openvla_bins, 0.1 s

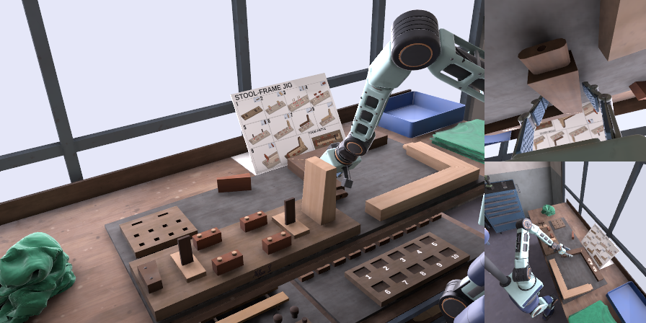R 256 58 1442, -21 42 89, -92 22 -32, 82. Base. Camera 731, -7 -90 -43

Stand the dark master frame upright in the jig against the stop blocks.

128 128 128 128 128 128 151 128 128 128
